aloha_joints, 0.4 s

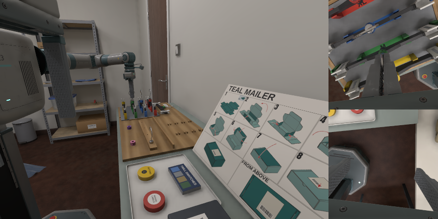R joints -17 128 20 120 122 -71 37, 456 -392 277, 0 0 -100, 0 -100 0, 128. L joints 85 85 -82 119 -89 92 -150, 442 505 130, 1 0 -100, -5 -100 0, 3. Torso joints 709. Base. Camera 612 -589 352, 5 96 -29, 100 -6 -3
[1.489, 1.485, -1.436, 2.070, -1.555, 1.614, -2.611, 0.02, -0.294, 2.242, 0.342, 2.102, 2.130, -1.244, 0.653, 1.00, 0.709, 0.000, 0.000, 0.000]

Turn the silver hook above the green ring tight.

[1.477, 1.485, -1.423, 2.069, -1.553, 1.616, -2.875, 0.47, -0.294, 2.242, 0.342, 2.101, 2.130, -1.244, 0.653, 1.00, 0.709, 0.000, 0.000, 0.000]
